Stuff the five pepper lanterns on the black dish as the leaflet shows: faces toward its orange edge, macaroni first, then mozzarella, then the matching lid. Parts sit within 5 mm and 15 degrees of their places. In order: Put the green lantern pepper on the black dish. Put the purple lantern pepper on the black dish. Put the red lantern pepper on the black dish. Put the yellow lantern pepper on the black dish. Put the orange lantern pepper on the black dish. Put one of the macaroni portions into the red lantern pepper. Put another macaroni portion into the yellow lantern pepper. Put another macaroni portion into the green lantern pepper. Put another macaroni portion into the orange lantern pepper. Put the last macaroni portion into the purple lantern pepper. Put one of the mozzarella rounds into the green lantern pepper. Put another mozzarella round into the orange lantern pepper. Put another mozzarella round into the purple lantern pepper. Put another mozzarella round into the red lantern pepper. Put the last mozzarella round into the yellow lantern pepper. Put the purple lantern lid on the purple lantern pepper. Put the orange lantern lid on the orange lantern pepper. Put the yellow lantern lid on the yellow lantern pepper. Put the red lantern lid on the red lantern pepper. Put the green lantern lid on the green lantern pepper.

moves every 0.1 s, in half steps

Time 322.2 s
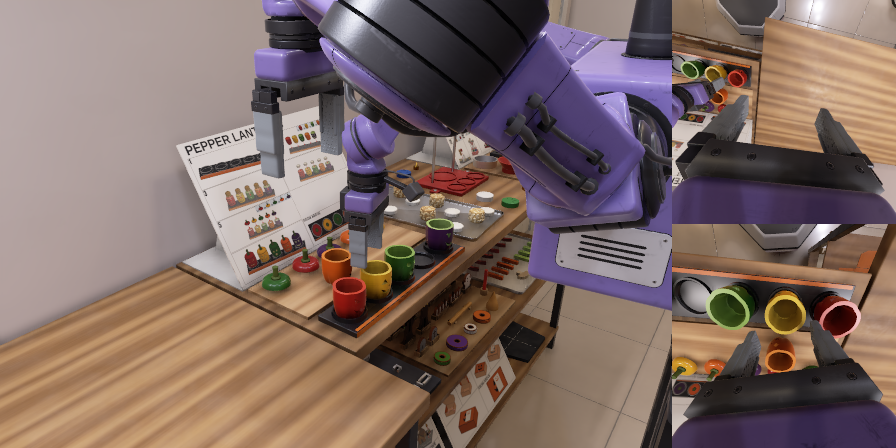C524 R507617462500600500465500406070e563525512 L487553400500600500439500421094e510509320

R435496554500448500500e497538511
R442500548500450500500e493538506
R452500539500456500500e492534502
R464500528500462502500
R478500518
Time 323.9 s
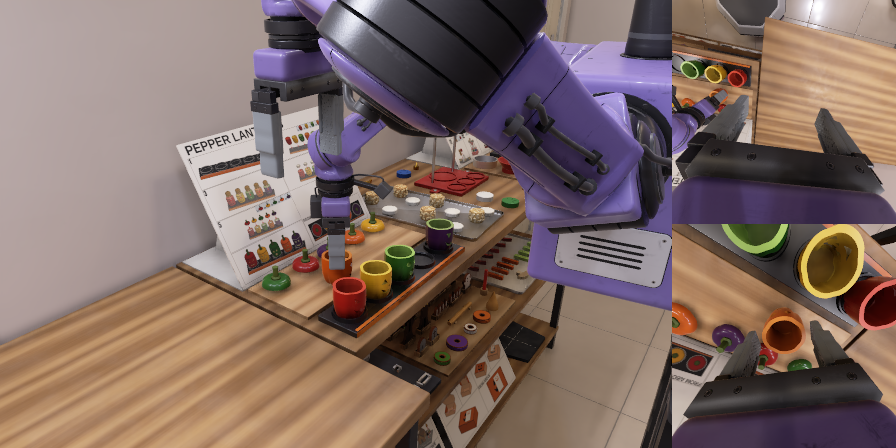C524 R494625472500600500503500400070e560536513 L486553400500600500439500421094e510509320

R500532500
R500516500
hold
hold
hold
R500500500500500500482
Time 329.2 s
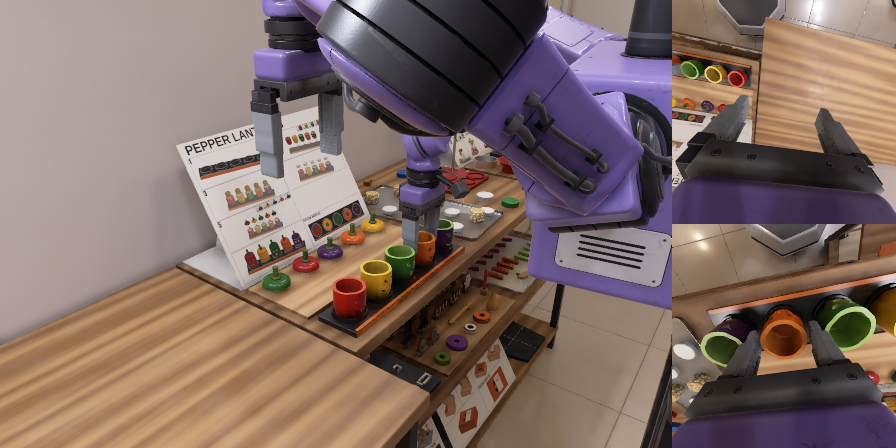C524 R536625488500600500438500422066e590524534 L486553400500600500439500421094e510509320

R501412537500500500484e558468510
R500428574e572484517
R501456607e578504523
R499482634e579520525
R500496646e572528523
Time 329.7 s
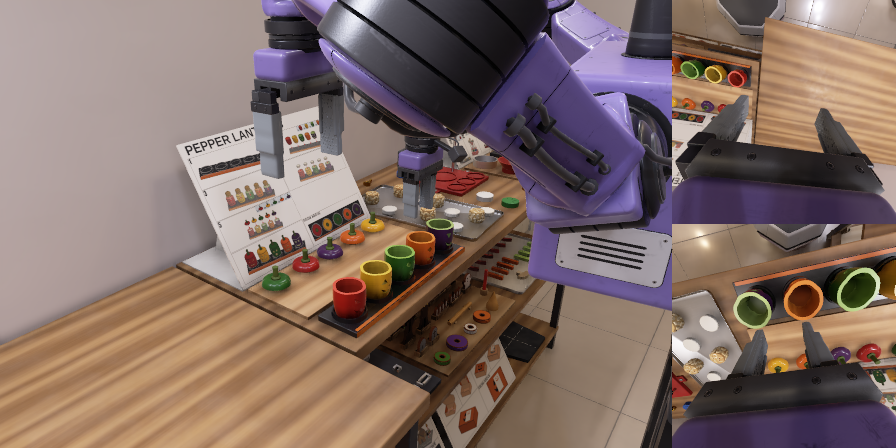C524 R536612502500600499438499422050e604522537 L487553400500600500439500421094e510508320

R501500650e560530518
R501500648e551528514
R501500648e538528511
R501500648e527524508
R499502651502500500500e516522506
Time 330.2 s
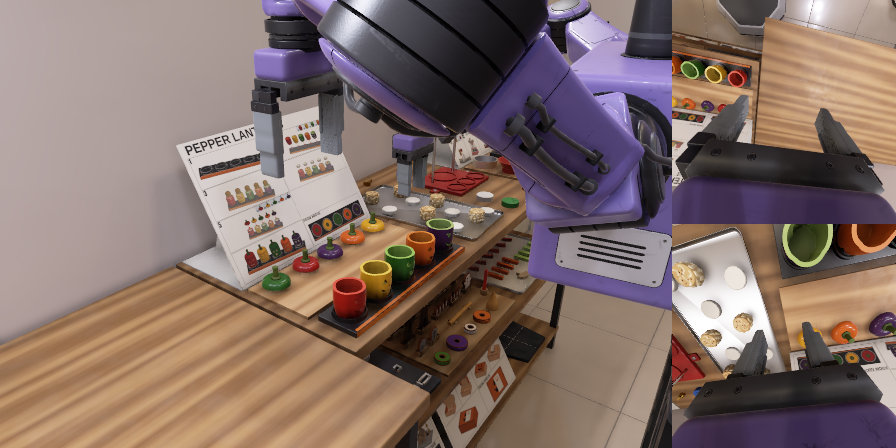C524 R536612531500600499438499422050e614527540 L487553400500600500439500421094e510509320

R501502650e505520505
R501502648
R501500648
R499502649
R496508647
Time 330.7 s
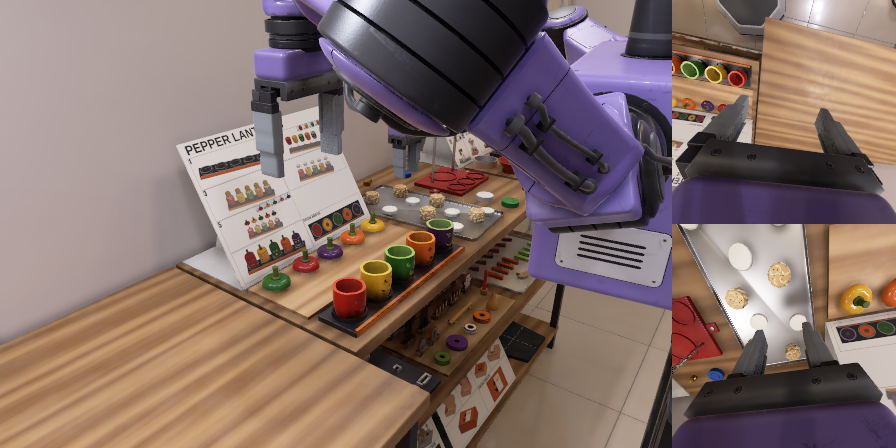C524 R536612561500600499438499422050e613531541 L487553400500600500439500421094e510509320

R498528639
R498548622e442546498
R498562589
R497564554
R498548525
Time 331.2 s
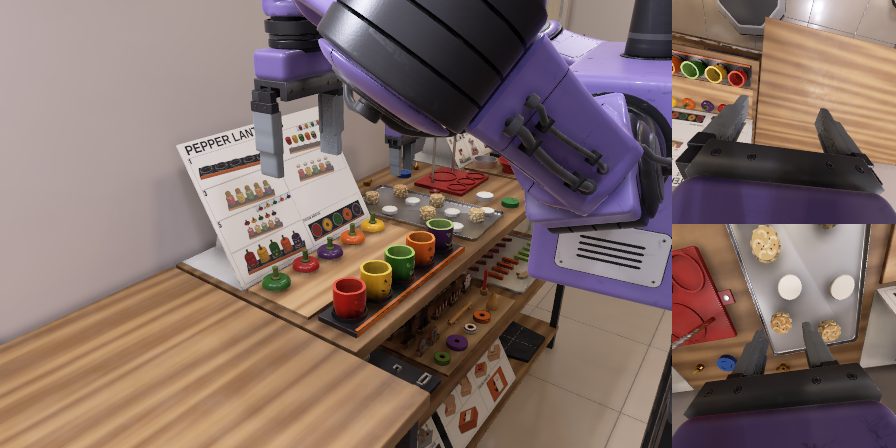C524 R536621583500600499438499422050e603538540 L486553400500600500439500421094e510509320

hold
hold
hold
hold
hold
hold
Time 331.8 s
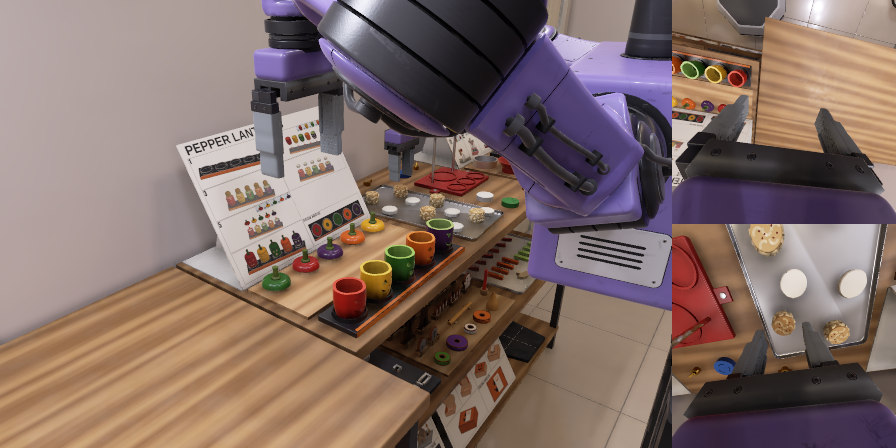C524 R536624584500600500438500422050e601540540 L486553400500600500439500421094e510509320

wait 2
R500514500
R500528500500498500500
R500540502
R500540502
R500530500
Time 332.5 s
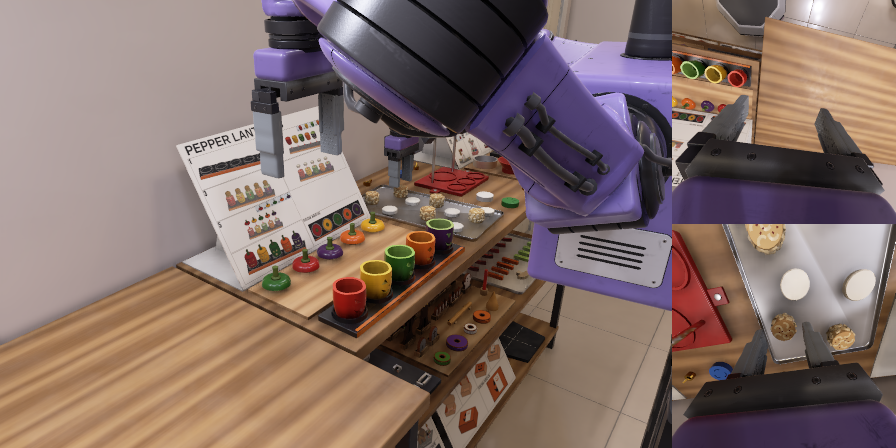C524 R536629584500600500439500421050e600542540 L486553400500600500439500421094e510509320

R502520500
hold
hold
R500502500
R500502500500500500482
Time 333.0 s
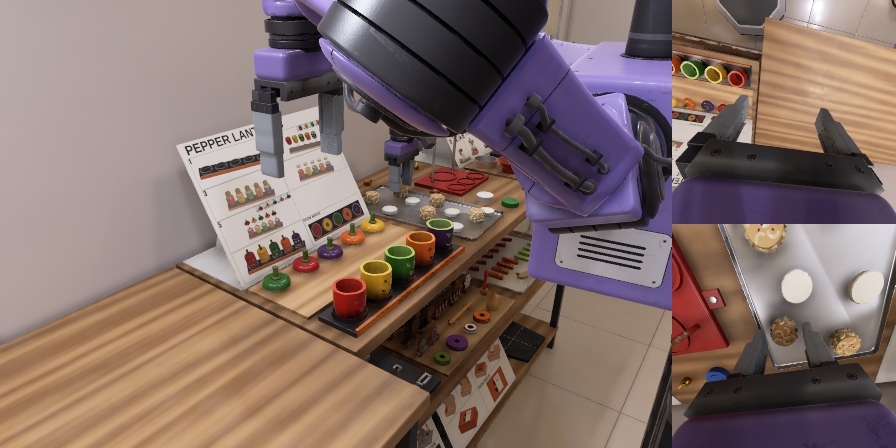C524 R536632584500600500439500421050e599543540 L487553400500600500439500421094e510509320

hold
hold
hold
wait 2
R500478500
R500452498
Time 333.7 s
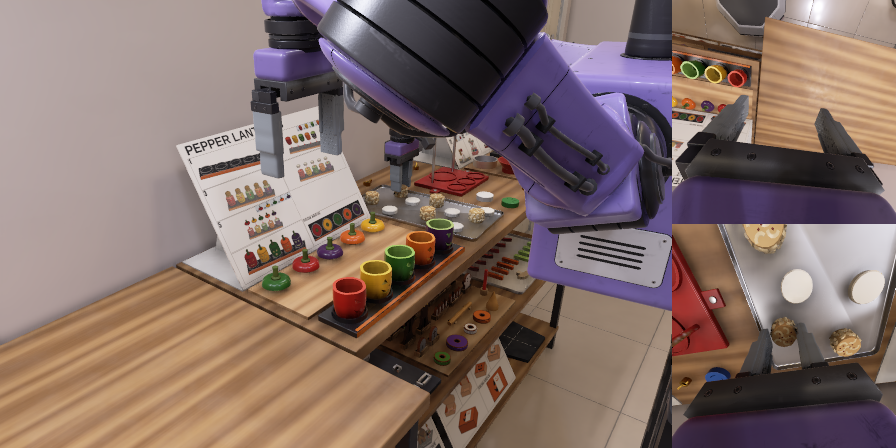C524 R536632584500600500439500421036e599543540 L486553400500600500439500421094e510509320

R499414494
R496392483e534454504
R487398450
R478422413
R470456382
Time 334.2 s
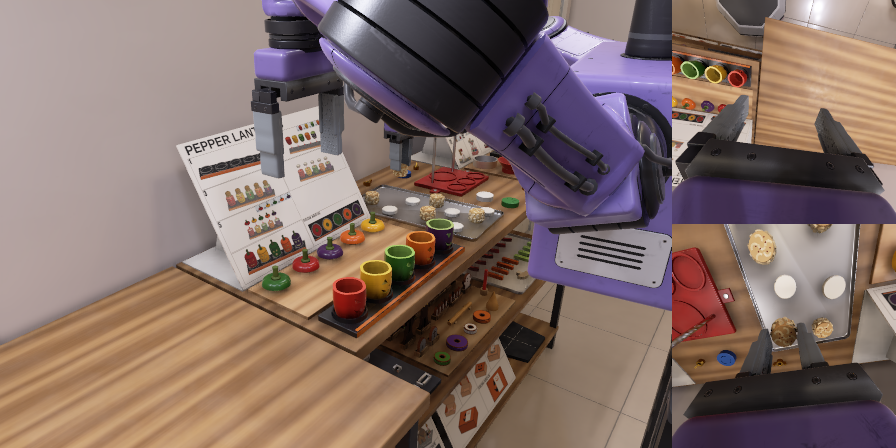C524 R534614579500600500439500421036e605535541 L487553400500600500439500421094e510509320

R465480364
R465494356e501474496
R462498353e492478494
R464500350e482480492
R464500350e470478489
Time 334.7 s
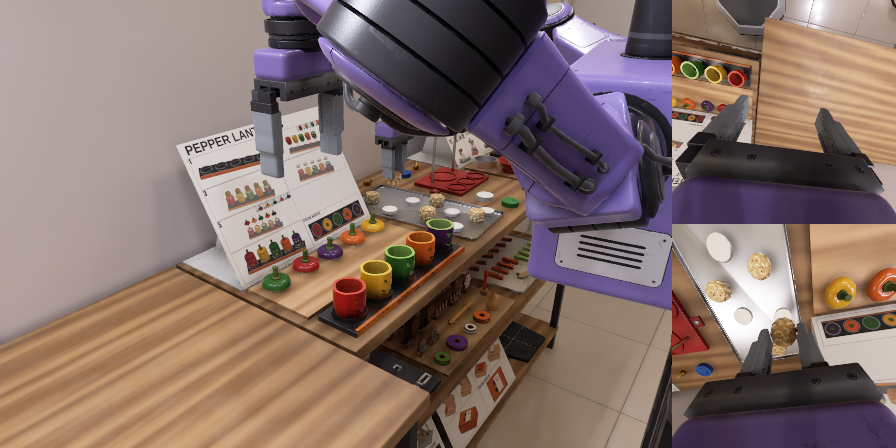C524 R527612552500600500439500421036e606529540 L487553400500600500439500421094e510508320

R464500352e461474485
R462500353e452474481
R462498353e443476478
R462500353
R464500352
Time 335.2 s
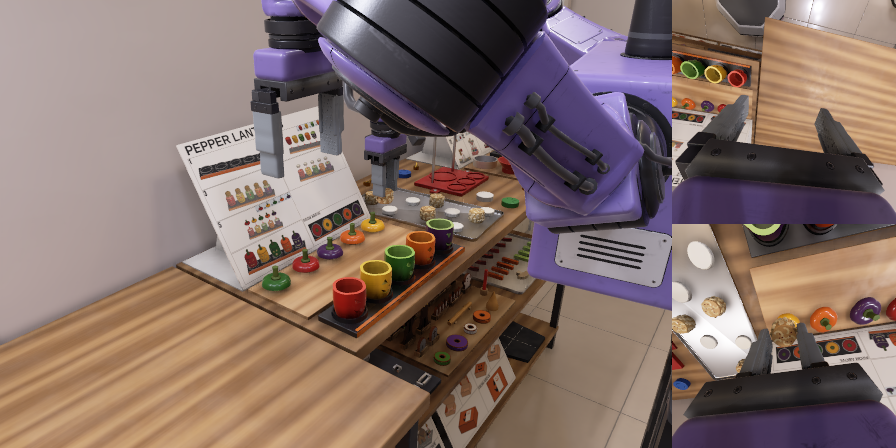C524 R520612523500600500439500421036e596524536 L486553400500600500439500421094e510508320

R465500354e426476461
R465500354e423480456
R463500355e421484450
R463500355e417486443
R465500354e418488436
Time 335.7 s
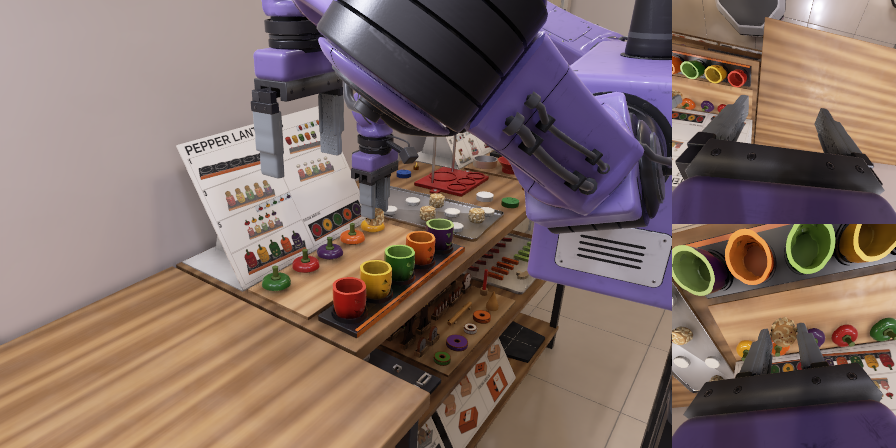C524 R513612494500600500439501421036e580519527 L487553400500600500439500421094e510508320

R465498354e418490428
R465498354e421494423
R463498355e423498417
R463500355e426502412
R463500357e431506408
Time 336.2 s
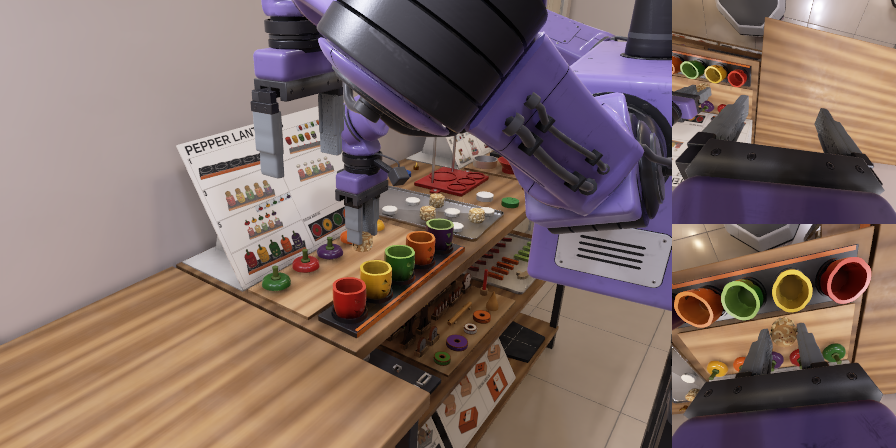C524 R506612466500600500439501421036e564518511 L486553400500600500439500421094e510509320

R467500362e437510407
R472500383e450510418
R478500406e465510435
R486500444
hold
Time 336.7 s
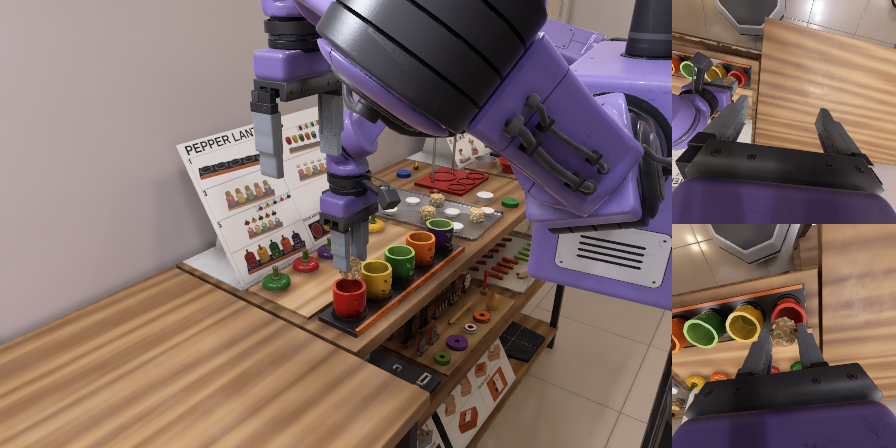C524 R501612444500600500439501421036e555520495 L486553400500600500439500421094e510509320

R498498492
hold
hold
hold
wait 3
R500516500
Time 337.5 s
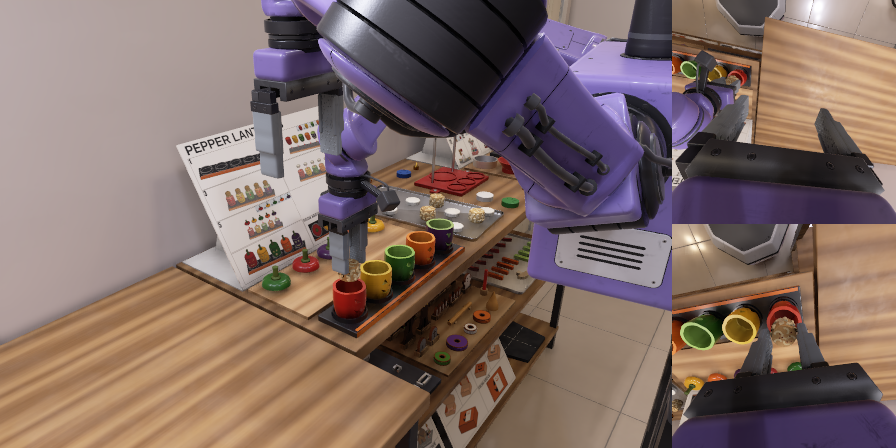C524 R500612442500600500439500421036e554520495 L486553400500600500439500421094e510509320

R500534500
R500546500
R500548500
R500538500
R500524500
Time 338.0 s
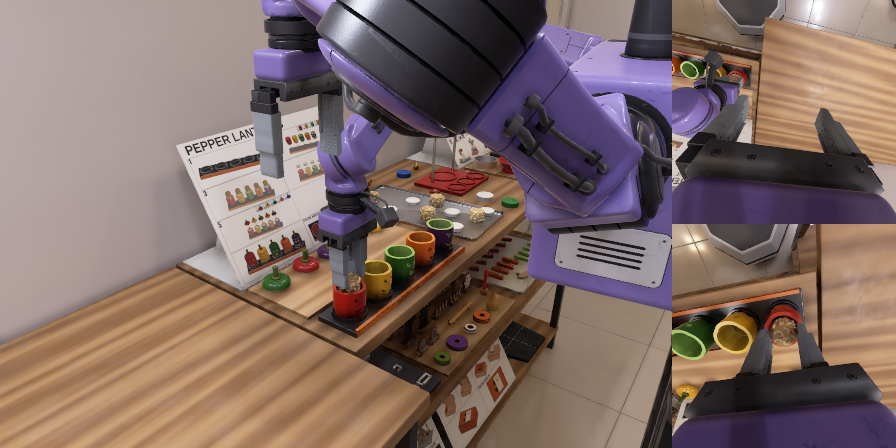C524 R500619442500600500439500421036e553524493 L486553400500600500439500421094e510509320

R500512500
R500504500500500500513
Re499506504
R500500500
hold
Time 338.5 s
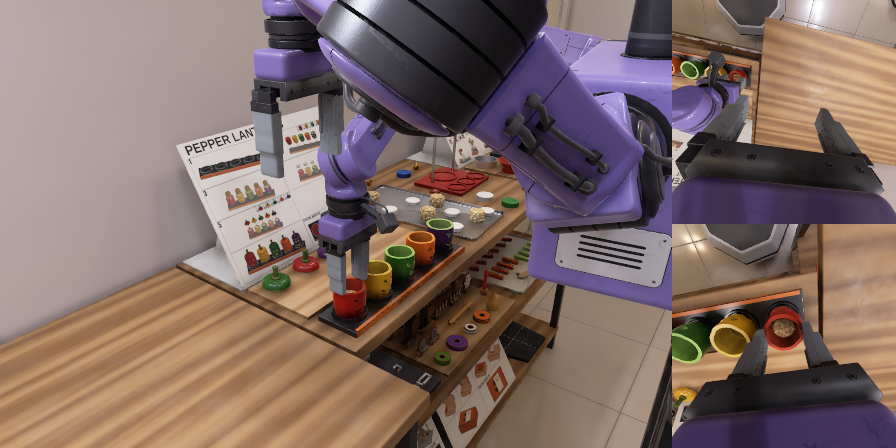C524 R500621442500600500439500421049e552525494 L486553400500600500439500421094e510508320

hold
hold
R503490514
R508480533
R516480570
R524486603e545482577
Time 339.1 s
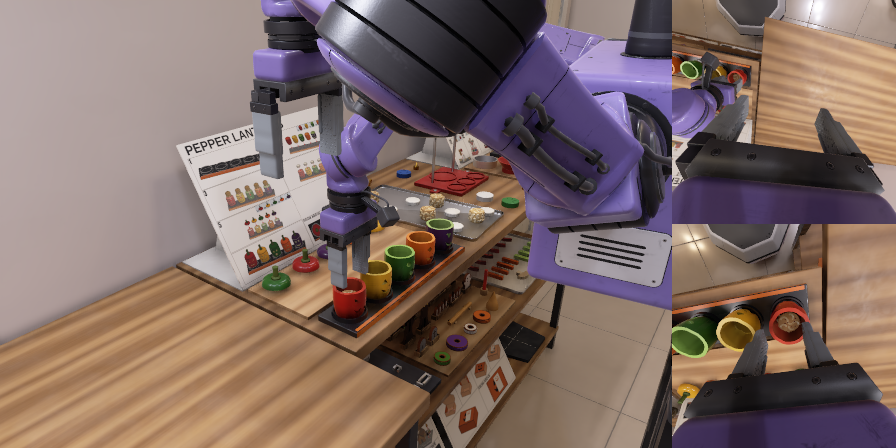C524 R500619445500600500439500421049e554523497 L486553400500600500439500421094e510508320

R529494631e554488591
R532498642e564494597
R533500646e569496592
R533502646e572500587
R533500646e577502582
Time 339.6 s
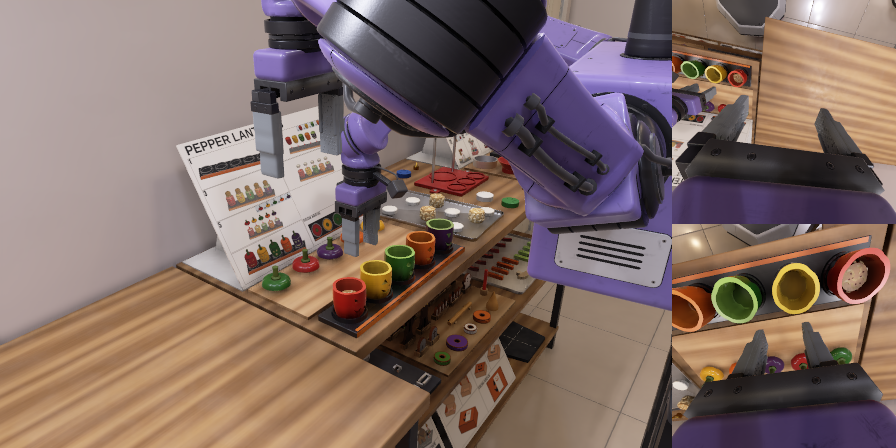C524 R506618473500600499439499421049e566521515 L486553400500600500439500421094e510509320

R533500646e577506575
R534500648e578512569
R534500648e580510562
R534500648e578514556
R533500646e576516549
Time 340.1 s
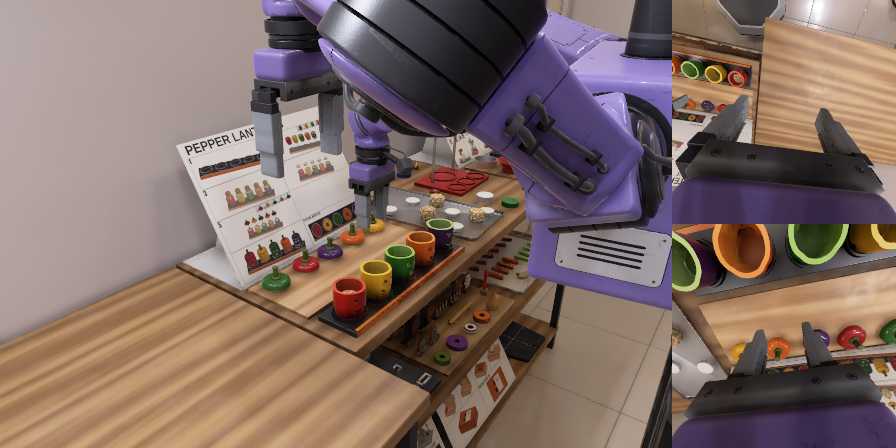C524 R513618502500600499439500421049e582523529 L486553400500600500439500421094e510509320

R533500646e573520543
R533502646e567522536
R533500646e562522532
R534500648e556524527
R534500648e551524522
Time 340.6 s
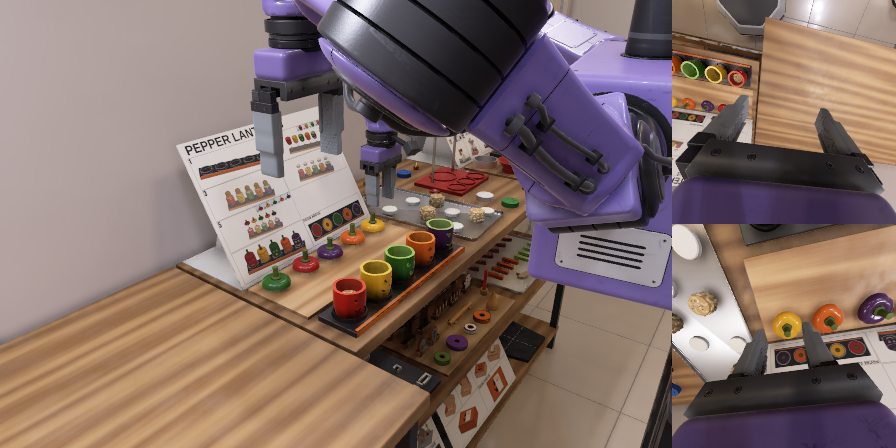C524 R519618531500600499439499421049e595528537 L486553400500600500439500421094e510508320

R531500647e537526517
R521500647
R507502647
R480506641
R458512626
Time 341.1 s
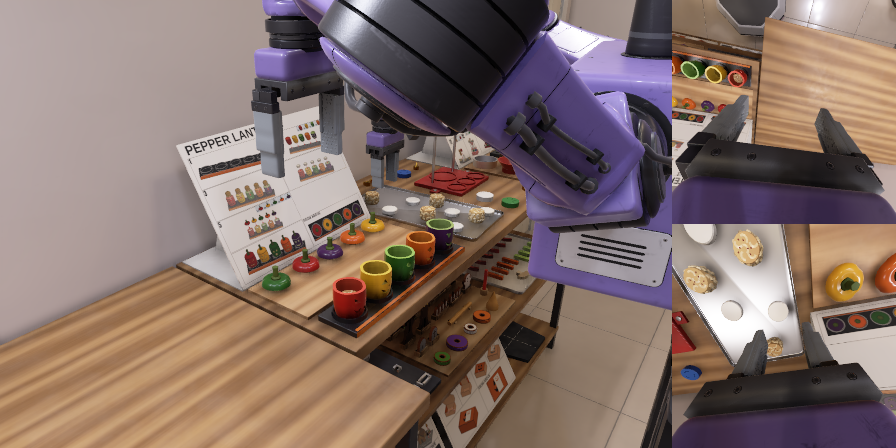C524 R523618560500600499439500421049e598533539 L487553400500600500439500421094e510508320

R453526592502502501500
R461540557
R478536526
hold
hold
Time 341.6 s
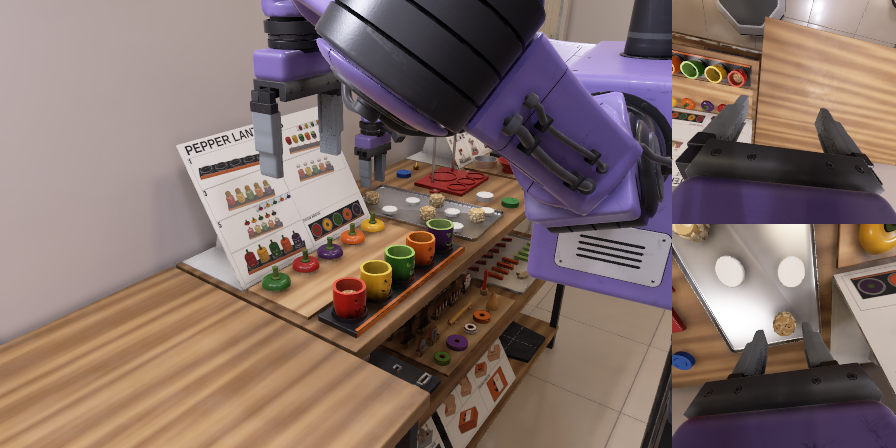C524 R516624573500600500438500422049e586541535 L486553400500600500439500421094e510508320

hold
hold
R498500499
hold
hold
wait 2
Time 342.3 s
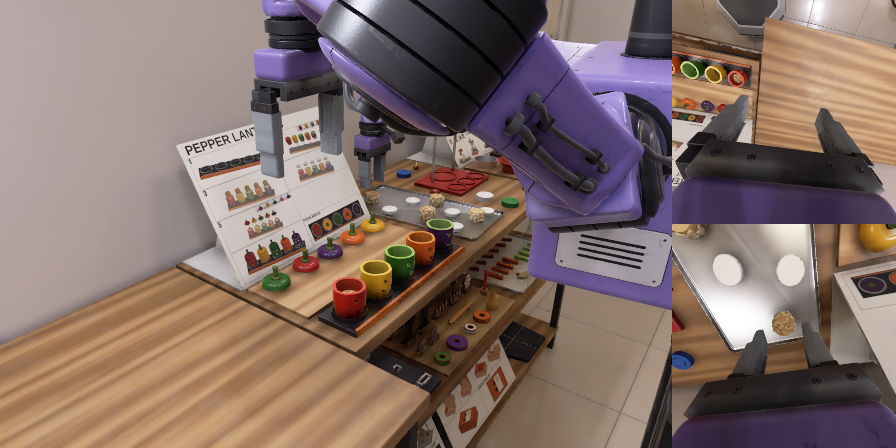C524 R516624572500600500438500422049e586541535 L487553400500600500439500421094e510508320

R500514500
R500528500
R500540502
R500540502
R500530502
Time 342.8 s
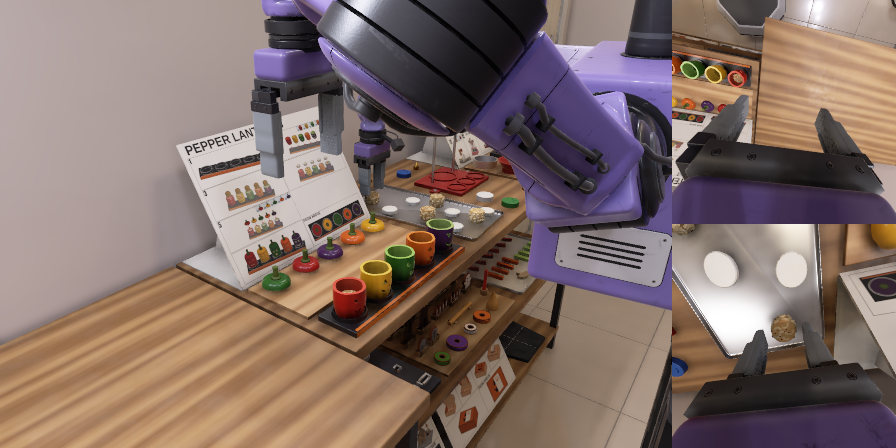C524 R516630573500600500438500421049e584544534 L486553400500600500439500421094e510508320

R500520500
hold
hold
R500502500
R500502500500498500483e502508501 Le500500500
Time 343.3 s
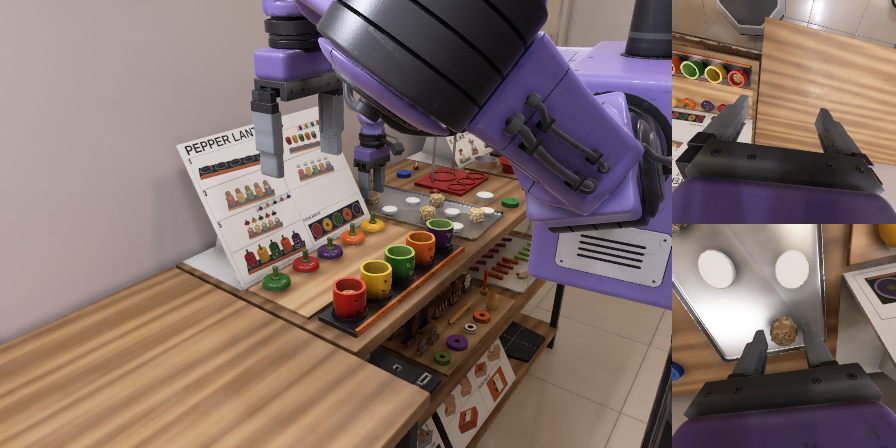C524 R516632573500600500438500422047e584545534 L486553400500600500439500421094e510508320

hold
hold
hold
hold
hold
R500476500
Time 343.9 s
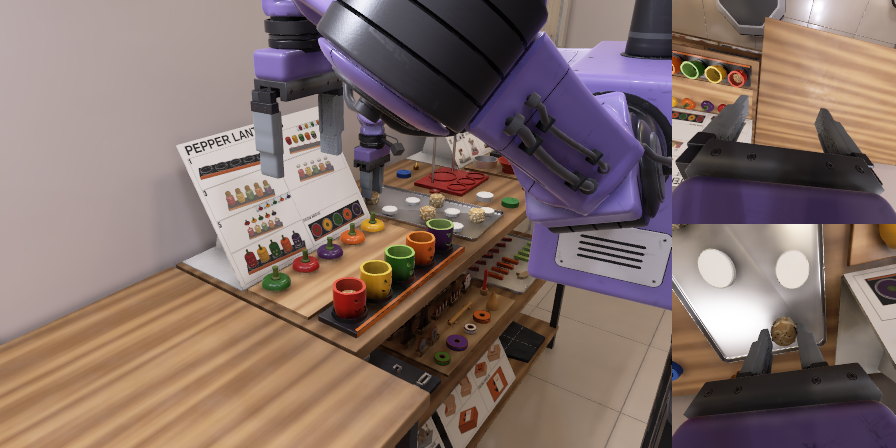C524 R516632573500600500439500421036e584546534 L486553400500600500439500421094e510508320

R500450500
R499410496
R500384485
R500388451e540430510
R499408414e544434509
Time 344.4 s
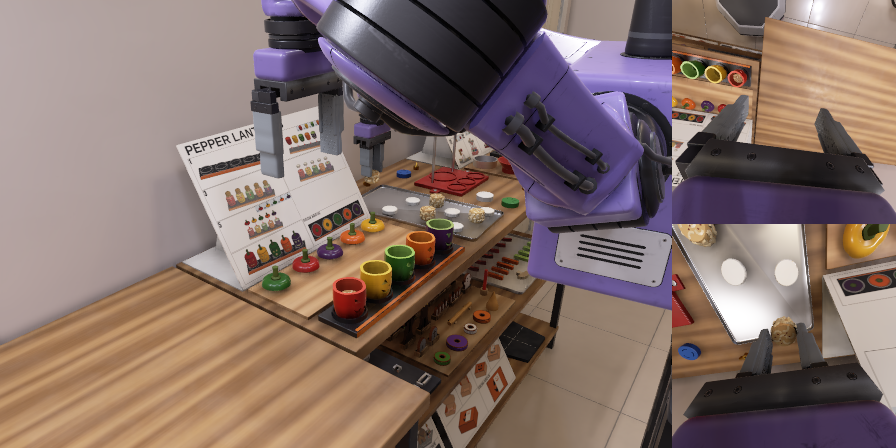C524 R516614569499600500439500421036e588536536 L487553400500600500439500421094e510508320

R497446377e539446507
R494472357e527454501
R496490346e514462497
R494498340e502464491
R496500340e493466487
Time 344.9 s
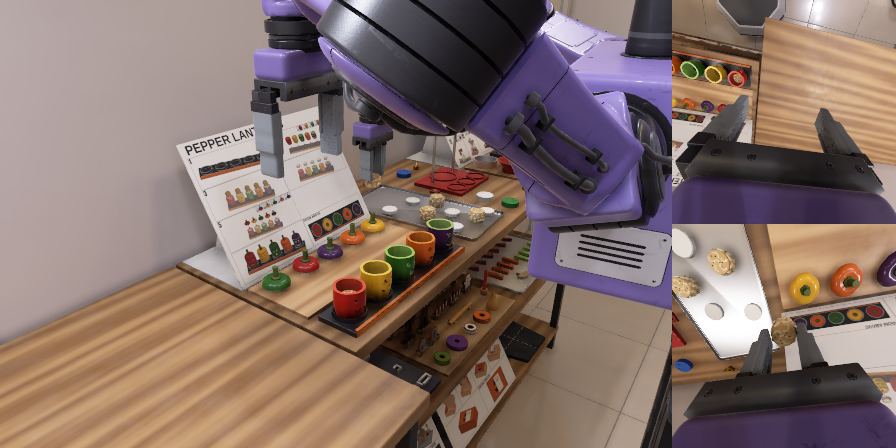C524 R515609542500600501439500421036e594527536 L486553400500600500439500421094e510508320

R496500338e481468482
R496500340e472470478
R496500340e462470473
R494500340e455470468
R496500340e447472462
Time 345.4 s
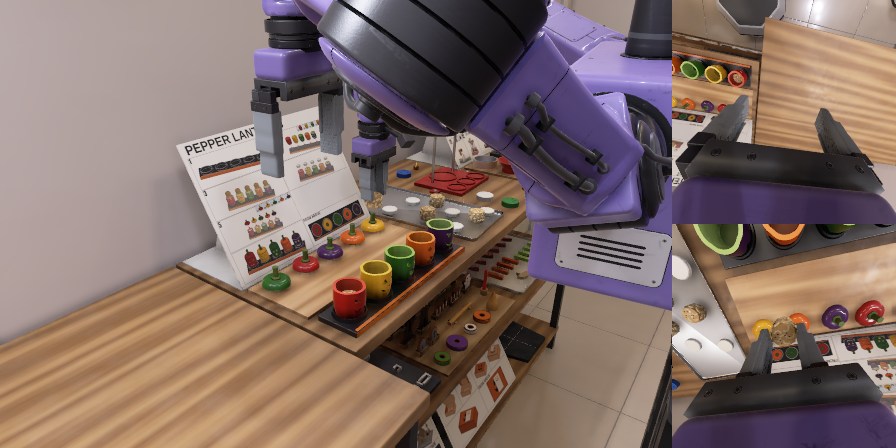C524 R514609510500600501439500421036e589520532 L486553400500600500439500421094e510508320

R494500340e441472455
R495500342e437474448
R495500342e433476441
R497502342e432478435
R497502344e430482429
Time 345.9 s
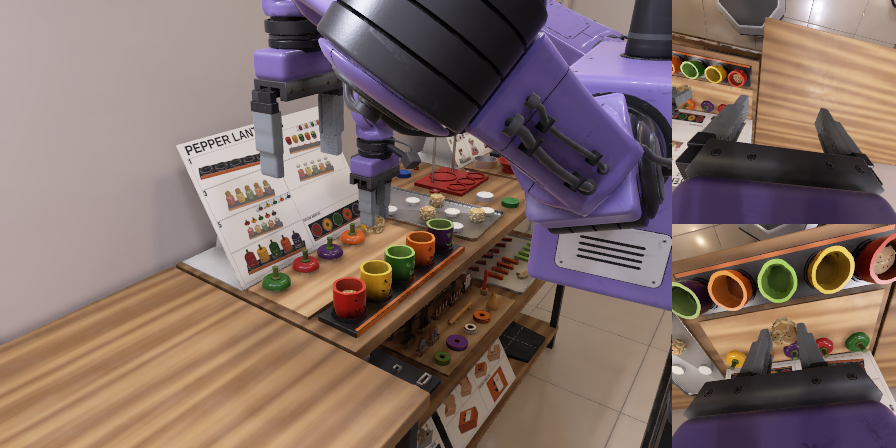C524 R513609479500600501439501421036e576515521 L486553400500600500439500421094e510509320

R497504350e431488425
R496510373e441494432
R498516402e453502444
R497514441
R499510471
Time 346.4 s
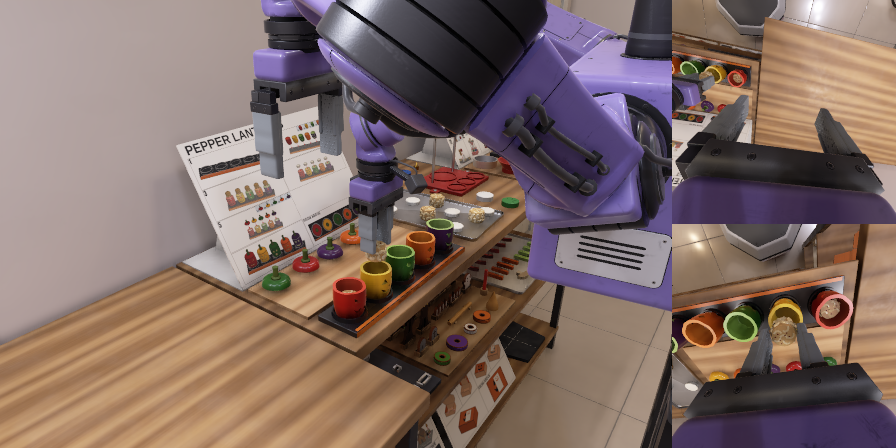C524 R512612458500600501439500421036e565514508 L486553400500600500439500421094e510509320

hold
hold
hold
hold
hold
hold
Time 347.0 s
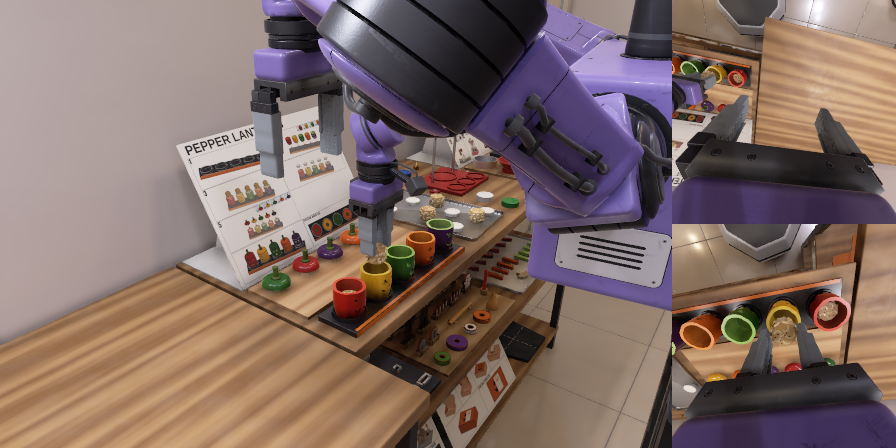C524 R512612457500600500439500421036e564514508 L486553400500600500439500421094e510509320

hold
R500516500
R500532500500502500500
R500546500
R500546500
R500536500
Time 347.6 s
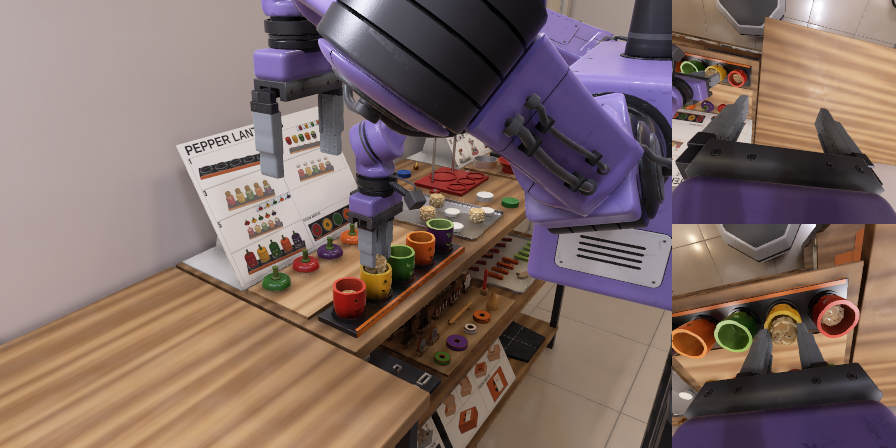C524 R512618457500600500438500422036e562517507 L486553400500600500439500421094e510509320

R500524502e492518502
R500512500
R500506500500500500514
hold
hold
hold
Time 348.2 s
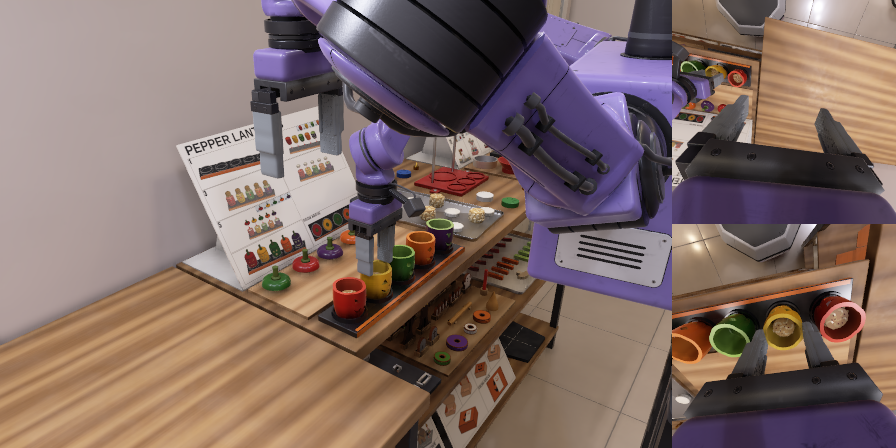C524 R512621457500600500438500422050e561519507 L486553400500600500439500421094e510509320

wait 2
R507490513
R513480528
R526480561
R537486590e560486565
R548494616e576494580
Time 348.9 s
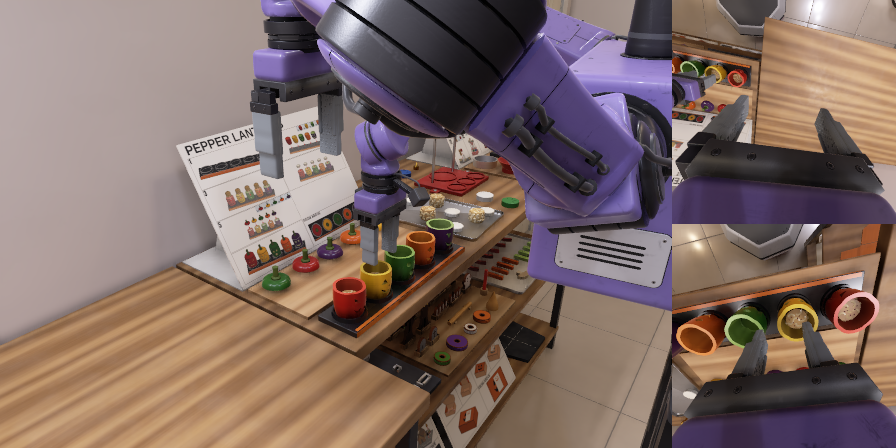C524 R514618463500600500438500422050e566516512 L486553400500600500439500421094e510509320

R553498627e588500585
R557500632e595502581
R557500632e600506576
R557500632e604510568
R557500634e607514562
